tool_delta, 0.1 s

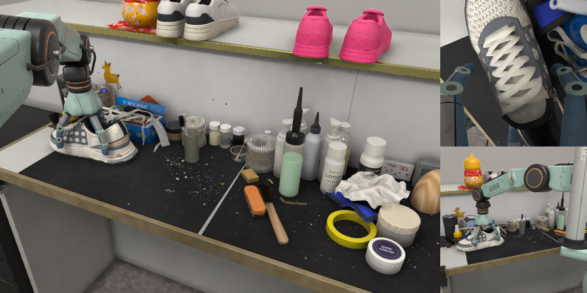R -355 502 899, 0 100 0, 96 0 28, 138, tips 0 -77 147, 67 38 147, -66 38 147. Camera 548, 0 50 87, 100 -1 0

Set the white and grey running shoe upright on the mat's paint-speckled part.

R501501505500500500494t500502500i496498500m502498500
